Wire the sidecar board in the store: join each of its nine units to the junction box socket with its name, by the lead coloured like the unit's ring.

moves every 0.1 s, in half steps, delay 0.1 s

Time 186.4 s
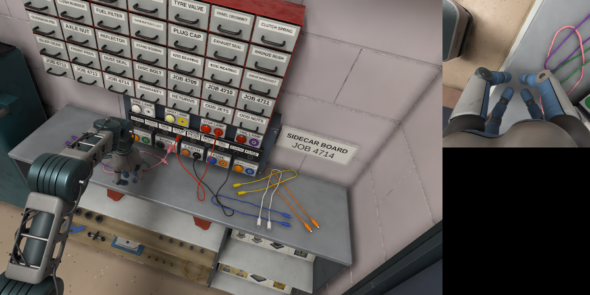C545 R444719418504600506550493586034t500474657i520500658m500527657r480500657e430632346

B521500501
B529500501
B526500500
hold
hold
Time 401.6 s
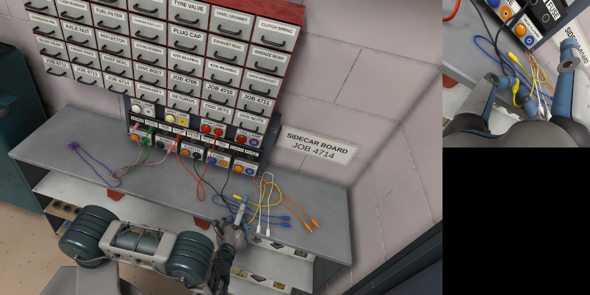C545 R551733390532525592594500467009t500487658i610500649m500515658r389500649e507662318

hold
Rt500507497i502500499m500488495r499500499
Rt500517490i501500499m500474484
Rt500527482i498500501m500460469r502500501
Rt500532477i493500504m500454460r506500504
Rt500531477r507500504
Ri494500504r507500504
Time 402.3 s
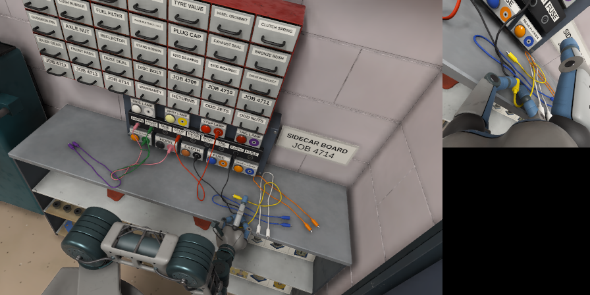C545 R551733390532523592594499467006t500489657i607500651m500514658r393500651e507663318

Rt500529480i493500504r506500503
Ri493500503
Ri483500507
Ri480500508
Ri480500507
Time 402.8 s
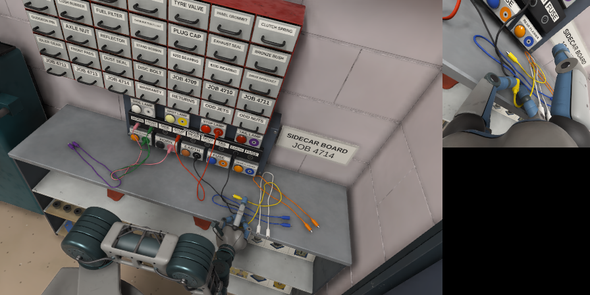C545 R551733390532523592594499467006t500489657i591500658m500514658r399500654e507663318

Ri480500505
Ri479500504
Ri479500503
Ri479500502
Ri479500500
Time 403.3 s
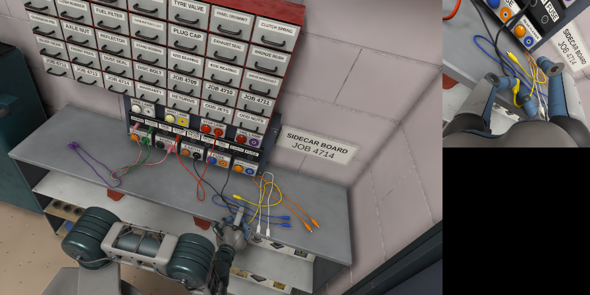C545 R551733390532523592594499467006t500489657i561500665m500514658r399500654e507663318

hold
hold
R499494496
R498480492
R497462486497502503500
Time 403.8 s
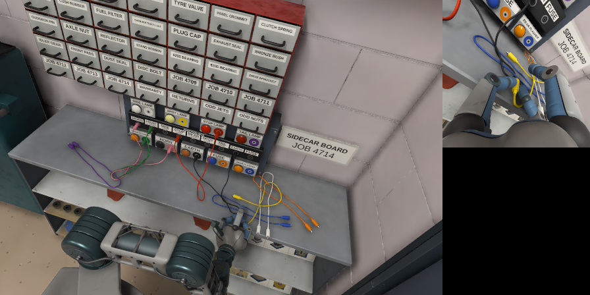C545 R551732390532524592594499467006t500489657i547500664m500514658r399500654e507662318

R493448481493504504500
R492428475489506505500e473396498
R492410475485510508500e455376509
R496396491482512509500e424368533
R494390516480512509500
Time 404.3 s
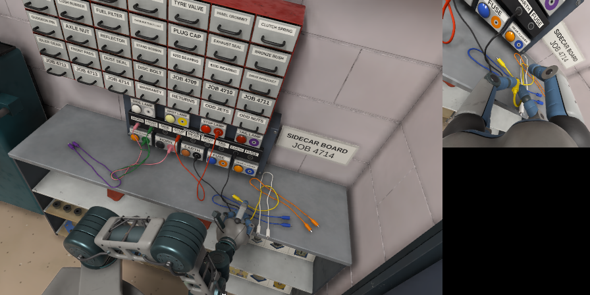C545 R550714384537534587592501461006t500489657i546500664m500514658r399500654e499640317

R484412551480512509500
R472442577482512509500
R466468578485510506500
R469484567491508504500
R479492546495504503500
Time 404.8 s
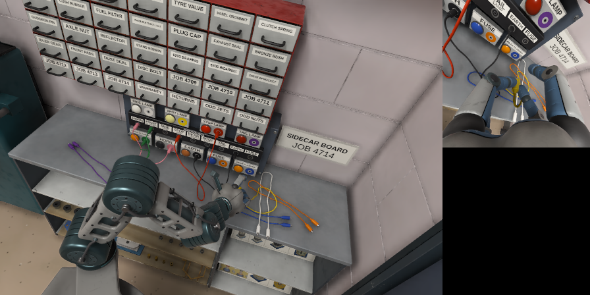C545 R544697399542550576588500452006t500489657i546500664m500514658r399500654e473617333

R487496530494502501500
R495498514
hold
hold
hold
hold
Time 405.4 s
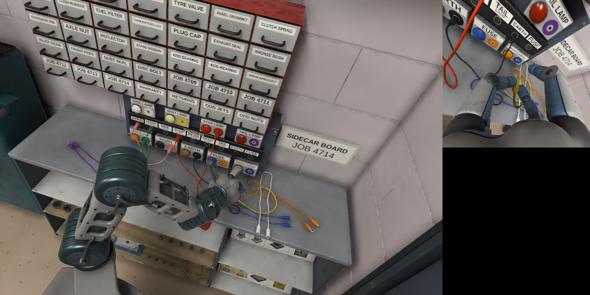C545 R541697404542553573587499450006t500489657i546500664m500514658r399500654e468615337

Ri483500497r504500501
Ri480500496r514500506
Ri480500496r520500508
Ri485500495r520500507
Rr520500505
Rr521500504
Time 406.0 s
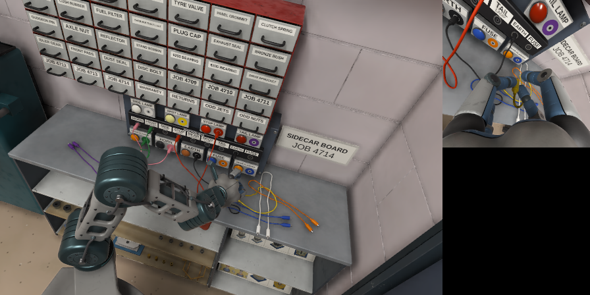C545 R541697404542553573587499450006t500489657i526500660m500514658r416500661e468615337

Rr521500503
Rr521500502
Rr521500500
hold
hold
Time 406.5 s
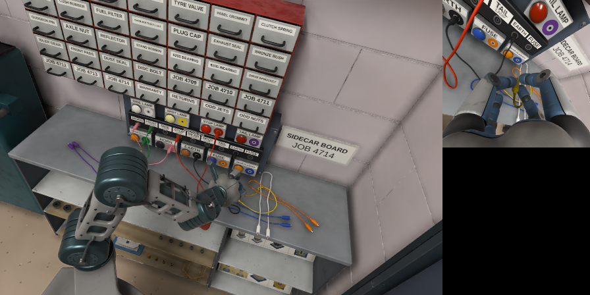C545 R541697404542553573587499450006t500489657i521500658m500514658r448500665e468615337

R485500499501500496500
R465498500500498492500
R438494499500494484500
R416494500499490478500
R391496510498486467500e434496481
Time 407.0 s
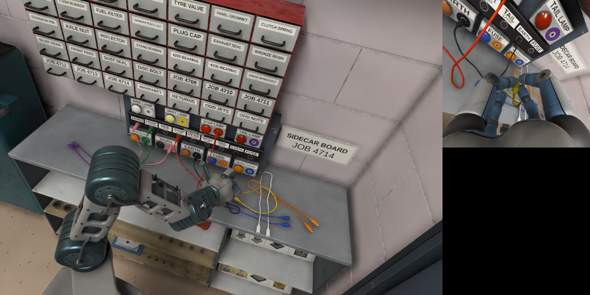C545 R534696404544550574588494452006t500489657i521500658m500514658r454500664e462614336

R380502523500482457500e438508476
R392510545499478447500e469526491
R419518565498478443500e504544517
R459522584501482444500e537558549
R491520591504486450500e551570564
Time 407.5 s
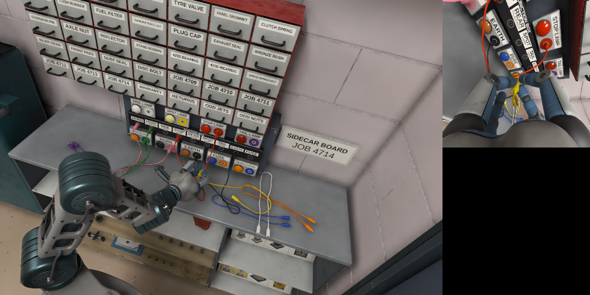C545 R507697413548531582584457468006t500489657i521500658m500514658r454500664e452618334

R513520585504490460500
R516514574505492470500
R517506560505494478500
R517504553503496487500
R517500551
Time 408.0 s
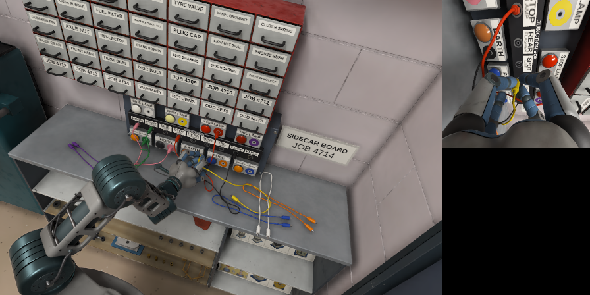C545 R508701436547511588567431473006t500489657i521500658m500514658r454500664e462635350

R516500548
R513498538500500500500
R509498527
R504498516
hold
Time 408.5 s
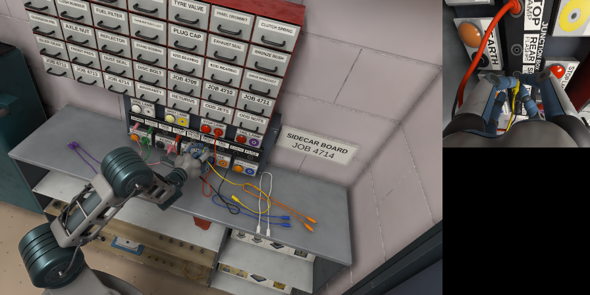C545 R511701445547510588566430473006t500489657i521500658m500514658r454500664e463635357

hold
hold
R501502504500498500500
R502502510
R503502514
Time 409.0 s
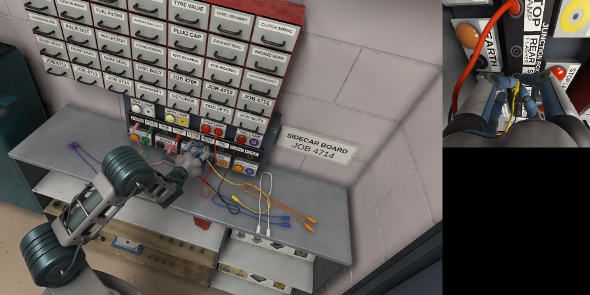C545 R512701447546510588566430473006t500489657i521500658m500514658r454500664e464636358

R503502512
R502500510
R503500512
hold
hold
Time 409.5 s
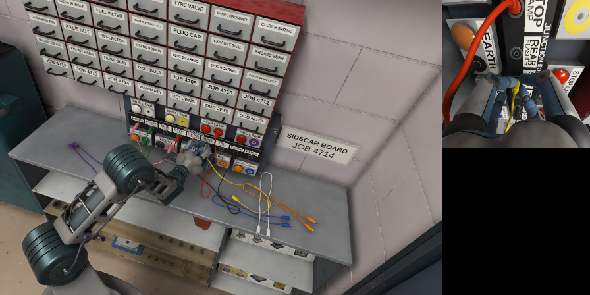C545 R512701449546510588566430473006t500489657i521500658m500514658r454500664e464636360

hold
Ri486500495r516500497
Ri483500492r520500496
Ri483500492r520500496
Ri485500491r519500494
Ri483500489m500468478r519500493
Ri484500490r518500492
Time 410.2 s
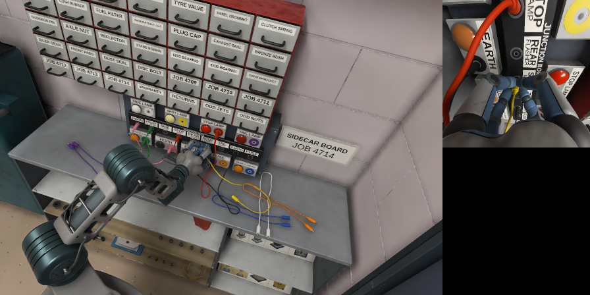C545 R512701449546510588566430473006t500489656i511500654m500514658r475500660e464636360

Rr518500491
Rr518500491
hold
Rm500478488
hold
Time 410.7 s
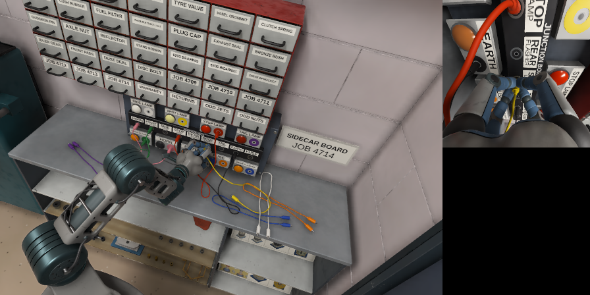C545 R512701449546510588566430473006t500490656i511500654m500515658r483500657e464636360

hold
R505500511m500475486e511498510
R506500515t500526482
R505500519t500525482m500474485r515501492
R506500523
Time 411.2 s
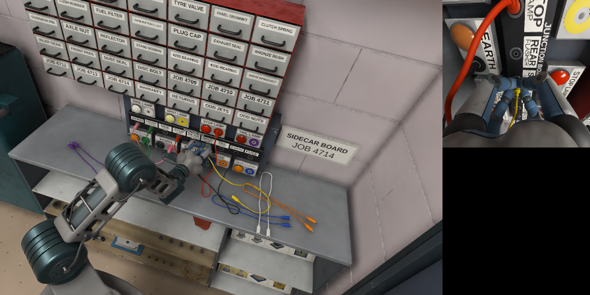C545 R512701450546510588566430473007t500492655i510500654m500517659r484500657e465635361

hold
R507498519
hold
hold
R505498511500498498500
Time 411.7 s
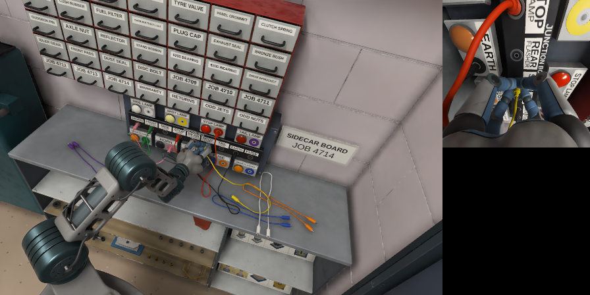C545 R512702450547510588566430473006t500492655i510500653m500518659r484500657e465635362

R504498507
R502498501
R501498496
hold
hold
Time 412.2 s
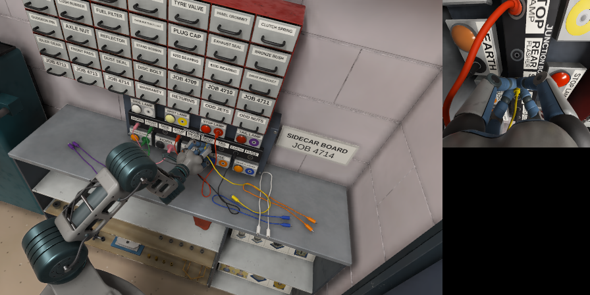C545 R512702450546510588566429474007t500492655i511500654m500518659r484500657e465635361

Rt500509493i508500503m500496497r494500499
Rt500489498i512500504m500508500r492500499
Rt500489498r492500499
Rt500489497m500508499r492500500
R500500498t500486501i503500501m500505500r498500501
Rt500491503m500502499r501500501
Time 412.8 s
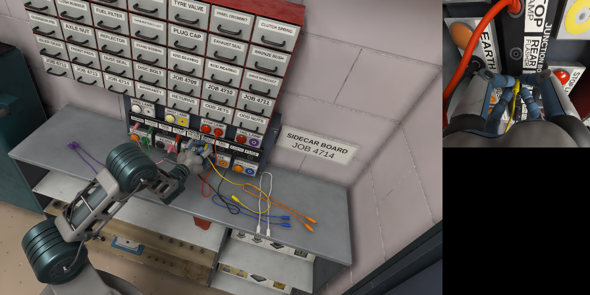C545 R512701450546510588566429474024t500482653i521500657m500525659r476500656e465635361

Rt500495505r503500501
hold
Rt500501502
hold
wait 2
R496500484
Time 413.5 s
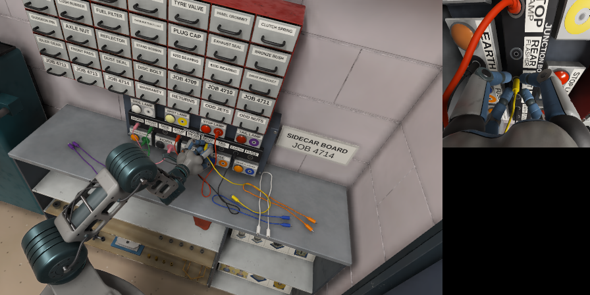C545 R512701450546510588566429474033t500474657i522500658m500526658r478500657e465635361

R489500466
R483500440
R478500421
R475500407
R473498400500500502500
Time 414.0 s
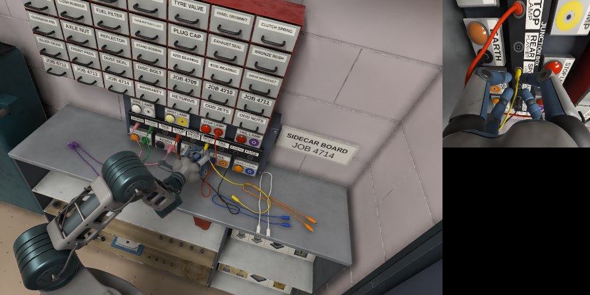C545 R509701438546510588566429474033t500474657i522500658m500526658r478500657e464635351

R481494398496500507500
R495484402489502513500
R521472425480504526500
R542464446470504536500e437390468
R562474452459508543500
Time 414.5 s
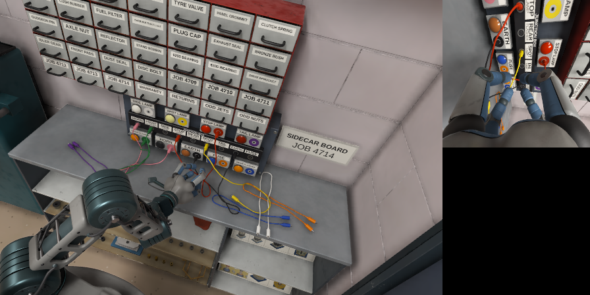C545 R507698413546522586572435478033t500474657i522500658m500526658r478500657e460625332

R579486444454514548500
R596506439452520549500
R605524441449524545500
R607536443450524541500
R608544445450524541500
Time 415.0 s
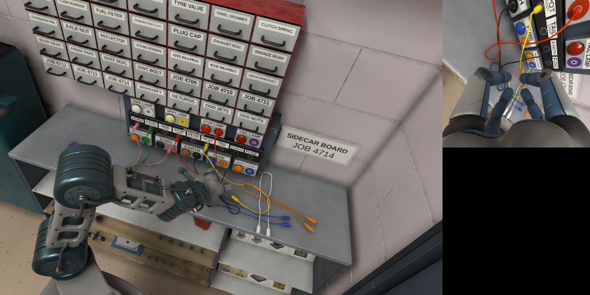C545 R528699398536570561592463488033t500474657i522500658m500526658r478500657e453611334

R604544447452522541500
R600544453456520538500
R588540458461518532500
R575536463465516527500e607552540
R559528471472514521500e584550533
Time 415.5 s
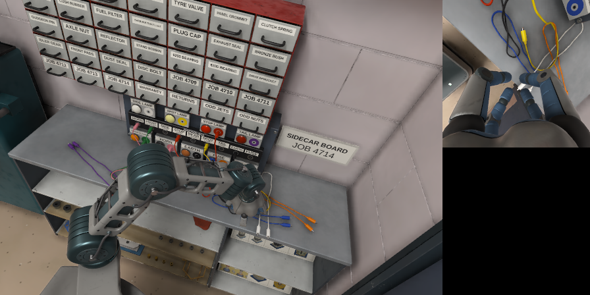C545 R555711383515597520597490479033t500474657i522500658m500526658r478500657e483620346

R544520479482510517500
R534514486486506512500
R526512487488504509500
R515508492493504504500
hold
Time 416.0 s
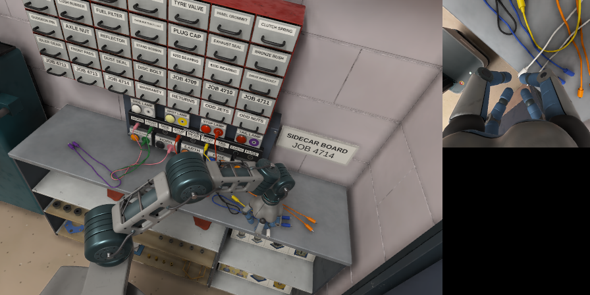C545 R566716377500600501596500471033t500474657i522500658m500526658r478500657e501630353

R500500500500500500500
hold
Rt500501500i507500503m500498499r493500503
R502504501500498500500t500505500i582500495m500494499r418500495
R506514507500496500500i601500480r399500480
